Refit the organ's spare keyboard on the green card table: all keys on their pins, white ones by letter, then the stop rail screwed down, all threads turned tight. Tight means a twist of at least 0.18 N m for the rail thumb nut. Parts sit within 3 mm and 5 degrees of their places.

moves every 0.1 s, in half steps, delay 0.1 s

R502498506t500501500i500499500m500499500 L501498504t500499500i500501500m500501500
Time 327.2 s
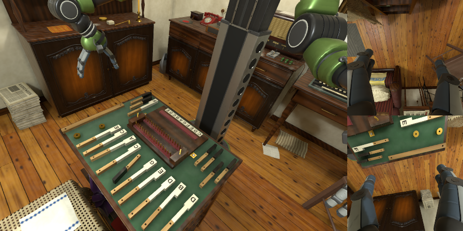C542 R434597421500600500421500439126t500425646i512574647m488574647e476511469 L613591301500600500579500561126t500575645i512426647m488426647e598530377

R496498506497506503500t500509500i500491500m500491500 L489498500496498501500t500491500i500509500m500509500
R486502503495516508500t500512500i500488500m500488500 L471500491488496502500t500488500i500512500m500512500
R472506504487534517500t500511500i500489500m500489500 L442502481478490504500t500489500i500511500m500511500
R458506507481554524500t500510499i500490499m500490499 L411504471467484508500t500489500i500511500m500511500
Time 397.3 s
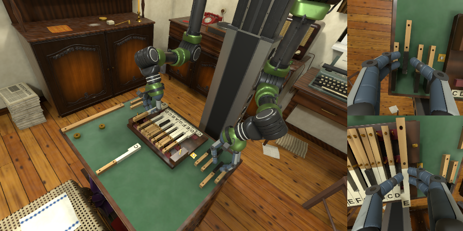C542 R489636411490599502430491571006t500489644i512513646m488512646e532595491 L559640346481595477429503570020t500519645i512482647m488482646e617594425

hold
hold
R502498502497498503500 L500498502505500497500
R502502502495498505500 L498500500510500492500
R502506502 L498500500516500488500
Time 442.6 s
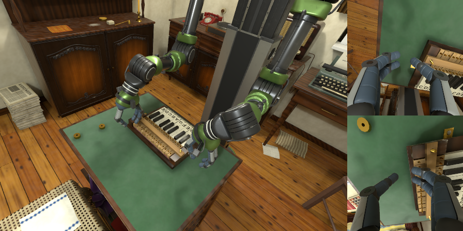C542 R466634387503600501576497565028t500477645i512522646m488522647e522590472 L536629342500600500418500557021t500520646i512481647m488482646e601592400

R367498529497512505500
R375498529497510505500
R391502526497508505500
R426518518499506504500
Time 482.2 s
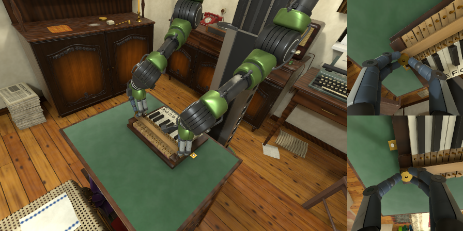C542 R474636406500600500550500414014t500484644i512514646m488517646e518544461 L522636358499600500507500600014t500515644i512483646m488484646e581542390

R501496506502636500500 L505498503500636498500
R501496506502636500500 L505498503500636498500
R501498506502636498500 L504496501500636498500
R503498503502638498500 L504496501500636498500
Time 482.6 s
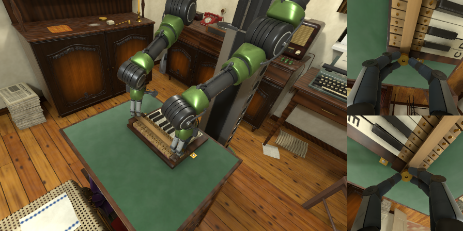C542 R475636406499600500472500404014t500484644i512515646m488517646e510539454 L523636358499600501577500563014t500515644i512483646m488484646e572537389

R503496505502638498500 L504496501498636498500
R503496505502638498500 L504498501498636498500
R503496505500636498500 L504498501498636498500
R503496505500636498500 L504496501497636497500
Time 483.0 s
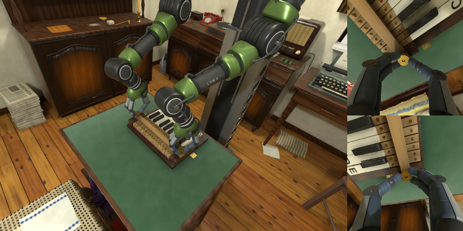C542 R475636405500600501415500447014t500484644i512514646m488516646e507539456 L523636357499600501600501497014t500515644i512483646m488484646e573539394

R505496503500636498500 L502496502496636499500
R505496503500636498500 L502496502496636499500
R505496503500636498500 L502498500496636501500
R505496503498636498500 L502496500496638501500
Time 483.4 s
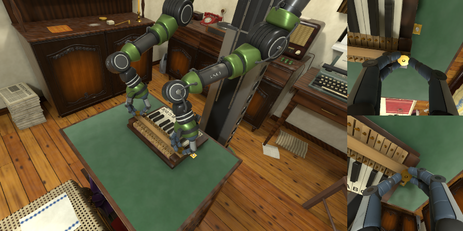C542 R475636405500600501406500534014t500484644i512514646m488516646e512545470 L522636357500600500559500419014t500515644i512483646m488484646e585546404

R504496501498638498500 L502496500496638501500
R502496500496638499500 L500496498494636501500
R502496500496636499500 L500496498494634501500
R502498500498624500500 L500498500497624503500
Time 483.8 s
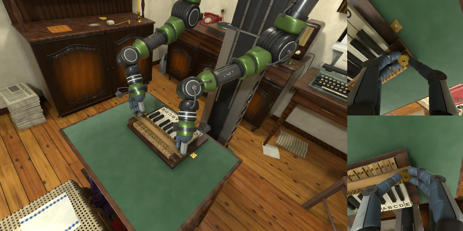C542 R474636405501600500452500588014t500484644i512514646m488516646e520549478 L522636357500600500491500400014t500515644i512483646m488484646e596549408

R502498502500612500500 L500498502500612502500
R501500504502594500500 L501500504500594500500
R502498502500562500500 L502500502500562500500
R502498502 L502498502498532502500
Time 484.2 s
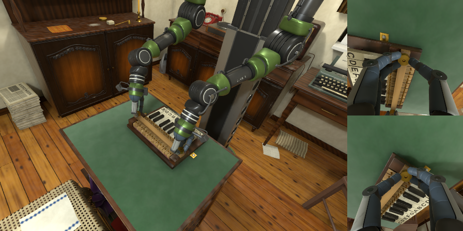C542 R474636405501600500518499598014t500483644i512514646m488516646e528550486 L522636357501600500430500429014t500515644i512483646m488485646e604550411

hold
hold
Rt500512495i500490496m500490496
Rt500507498i500494498m500494498 L502498502500498500500t500490497i500509497m500509497
R502498500498496500500t500502499i500498499m500498499 L502498500500494500500t500497499i500503499m500503499
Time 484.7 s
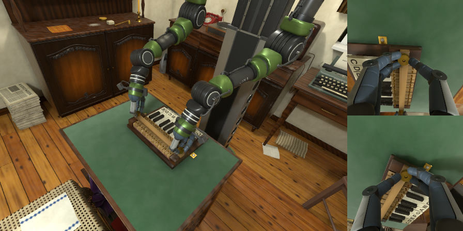C542 R474636405501600500522500598014t500483644i512514646m488516646e528551486 L522636357500600500427500432014t500515645i512483646m488485646e604551411

R502498500498486500500t500499500i500501500m500501500 L502498500498484502500t500501500i500499500m500499500
R504498499498458500500t500498500i500502500m500502500 L502498498498458502500t500502500i500498500m500498500
R503496497498430500500t500497500i500503500m500503500 L501498496498430502500t500503500i500497500m500497500
R503496497498406500500t500496500i500505500m500504500 L501496496498406502500t500504500i500495500m500495500
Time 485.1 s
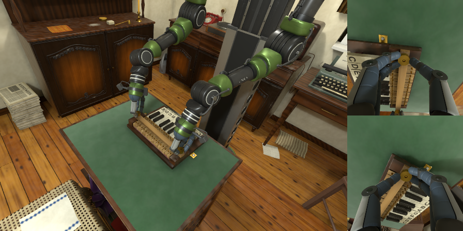C542 R474636405500600499513501599018t500482645i512516647m488518647e528550486 L522636357499600500434499425018t500518645i512482646m488483647e604551411

R504496499498388500500t500495501i500507500m500504500 L502496498498388500500t500505500i500495500m500495500
R504498501498376500500t500497501i500506500m500503500 L502498500500376500500i500497500m500495500
R503498503500368500500i500503500 L504498501500368500500m500498500
R503498503500366498500 L505498503500364500500
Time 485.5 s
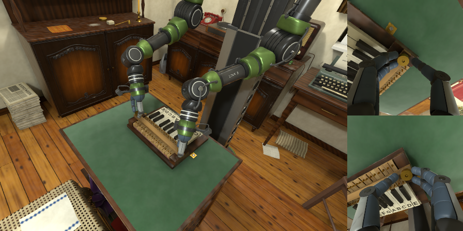C542 R475636404500600499452501588028t500477645i512523647m488522647e521549480 L522636356499600499490499400028t500523645i512477646m488477647e597550409

R503498505502364500500i500499500 L505498503502364498500
R505498505502364498500 L505498503502364498500
R505498505502364500500 L505498503502364500500
R503498503502366500500 L505498505502366500500
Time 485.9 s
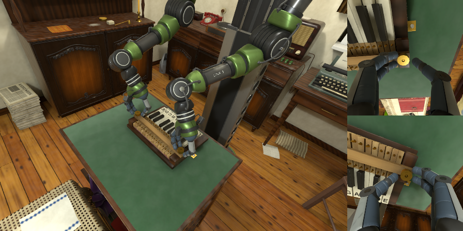C542 R475636405501600499403501525029t500477646i512523647m488523647e511545468 L523636357500600499566499425029t500523645i512477646m488477647e584545403

R503498505500366500500 L505498505502366500500
R501496506500366500500 L505498505502366500500
R501496506502364500500 L503498505502364500500
R501496504502364500500 L503498505502364500500
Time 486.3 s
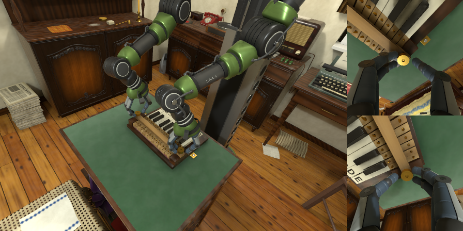C542 R475636406501600500415501447029t500477646i512523647m488523647e506539457 L523636357500600499600500497029t500523645i512477646m488477647e573540395

R501498504502366500500 L501496506502364500500
R499498504500366500500 L501496504502366502500
R499498504500366500500 L501496506502366502500
R499498504500366502500 L501498506502366502500
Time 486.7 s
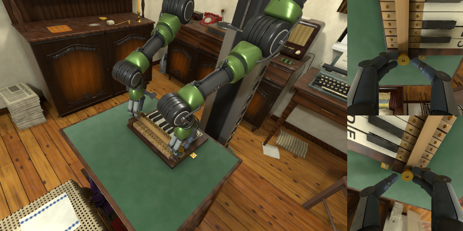C542 R475636406501600501481501402029t500477646i512523647m488523647e510539454 L523636358500600500570500571029t500523645i512477646m488477647e573537388

R498496502500366502500 L499498506502366500500
R498498502500364502500 L499498504502366500500
R496498501500364500500 L498498502502366500500
R496498501500366502500t500499500 L498498500500364502500
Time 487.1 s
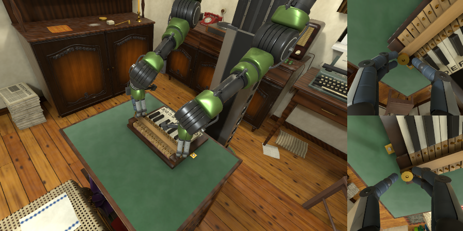C542 R474636406500600501559501419029t500477646i512523647m488523647e519545463 L522636358500600501497499600029t500523645i512477646m488477647e583542391

R498498498498366502500 L496498501500364502500
R498498498498366502500 L496498501500364502500
R497498497497364503500 L496498501500366502500
R499498496496370501500 L496498499498372502500
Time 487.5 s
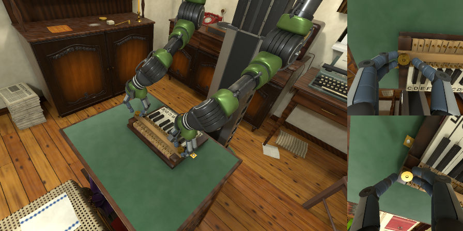C542 R473635406499600501600501498030t500476646i512523647m488523647e527550479 L522636358499600501418499557029t500523645i512477646m488477647e598549403

R502500498498384498500 L500500498498384500500
R506502499500398498500 L503500497498396498500
R504502499500420498500 L503502497498418498500
R502500500500450500500 L502500500498452500500
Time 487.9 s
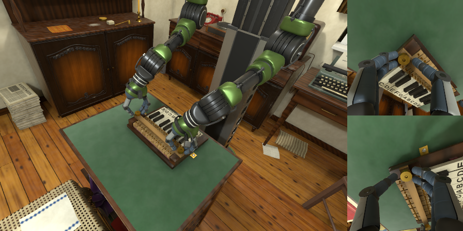C542 R474636405500600500582500557030t500476646i512523647m488523647e529551485 L522636358500600501400500499029t500523645i512477646m488476647e603550408

L500500500
L500498502500496500500
hold
hold
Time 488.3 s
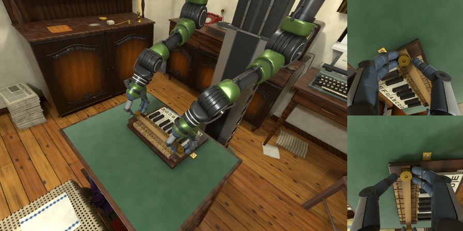C542 R474636405500600501568500573030t500476646i512523647m488523647e529551486 L522636357499600500403499477029t500523645i512477646m488477647e604550410

hold
R500500502500502500500t500505500i500494500m500495500 L502500502500502500500t500496500i500505500m500505500
R500498502498506500500 L502500502500504500500
R500498500498508500500t500505500i500494500m500495500 L500498500498506500500t500496500m500505500
R500498500498514500500t500505500i500494500m500495500 L498498500498514502500t500496500i500505500m500505500
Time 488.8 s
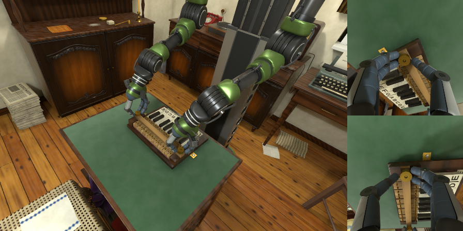C542 R474636405500600500569500572022t500480646i512518647m488520647e530551487 L522636357500600500402500479023t500520645i512481646m488480647e604550410

R500498498498538500500t500505500i500494500m500500499 L498496500498538502500t500496500i500505500m500505500
R498496498498566502500t500505500i500499500 L498496500500566502500t500496500i500501500m500506500
R496496499498590502500t500504498i500496498m500495498 L498496502500590502500t500499500i500502499m500502499
R498498500500610502500t500510495i500491496m500489497 L498498502500610502500t500493497i500507497m500506497
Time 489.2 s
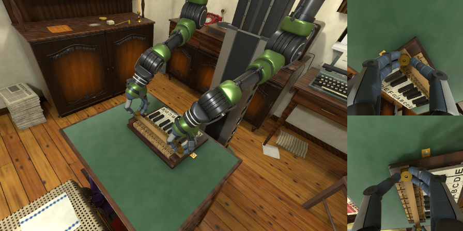C542 R474636405500600499582501558018t500483646i512516648m488519647e529551485 L522636358499600500400499498018t500518645i512482647m488484647e603550408

R498498502500624502500t500515492i500485493m500484495 L500498502500624502500t500487494i500513495m500511495
R501496504500634502500t500515493i500485494 L501498504500634500500t500485493i500515495m500513495
R501496504502636502500 L503498503500636500500
R501496504502636500500 L503496503500636500500t500486494i500514495m500513495
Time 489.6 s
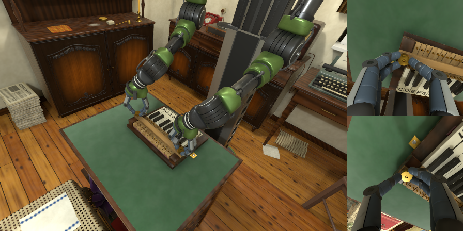C542 R474636405499600500600501491014t500485644i512515646m488517646e526549477 L522636358499600500422499563014t500515644i512483646m488485646e596548401

R501496504502636500500 L503496503502636498500
R501496506502636500500 L503496503502636498500
R501496506502636500500 L503496503500636498500
R501496506502636500500 L505496503500634498500
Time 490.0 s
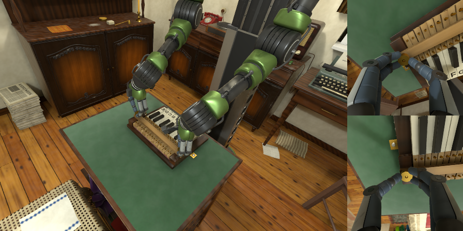C542 R474636406499600500562500421014t500485644i512515646m488517646e519545463 L522636358499600500493499600014t500515644i512483646m488485646e583543391

R501496504502636500500 L505498503500634498500
R501496504502636498500 L505498503500636498500
R501496504502636498500 L504496501500636498500
R503496505502636498500 L504496501498636498500
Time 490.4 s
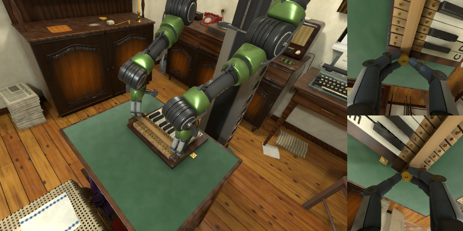C542 R475636406500600500486500401014t500485644i512515646m488517646e511539454 L523636358499600501568500574014t500515644i512483646m488485646e573538388

R503496505502638498500 L504496501497636497500
R503496505500638498500 L504496501497636497500
R503496505500636498500 L504496501498636498500
R503496503500636498500 L504496501498636498500
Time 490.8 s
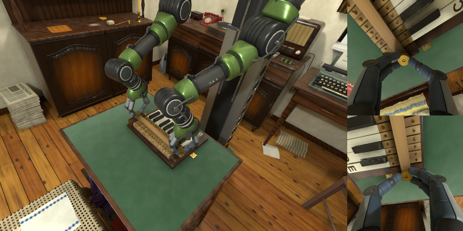C542 R475636405500600501418501443014t500485644i512515646m488517646e506539456 L523636357500600501600500501014t500515644i512483646m488485646e572539394

R503496503500636498500 L504496501496636499500
R503496503500638498500 L504496501496636499500
R503496503500638498500 L504496499496636501500
R505496503498636498500 L502496500496638501500
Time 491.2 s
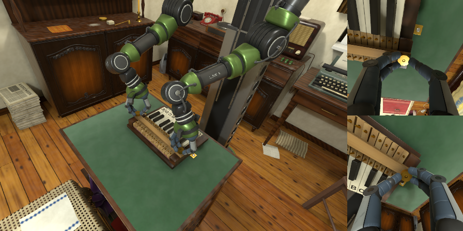C542 R475636405500600501402500521014t500484644i512514646m488516646e510544467 L523636357500600501570500428014t500515644i512483646m488485646e583545402

R504496501498636498500 L502496498494638501500
R504496499496636499500 L500496498494636501500
R502496500496632501500 L500496498495632503500
R502496502498620500500 L500498500498620502500
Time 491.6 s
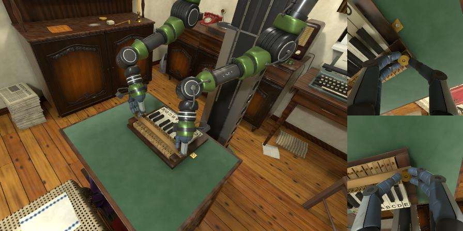C542 R474636405501600500457501590014t500484644i512514646m488516646e523550481 L522636357500600500485500401014t500515644i512483646m488485646e599550410

R501498504500606500500 L502498502500606502500
R501498504502586500500m500488496 L502500502500584500500
R502498502500554502500 L502498502498554502500
hold
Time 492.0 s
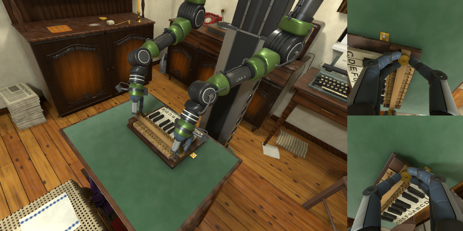C542 R474636405501600500512500599014t500483645i512513646m488516646e527550485 L522636357500600500435501424014t500516644i512484646m488485646e603550411

hold
hold
R502498502500500500500 L504498499500500500500
hold
hold
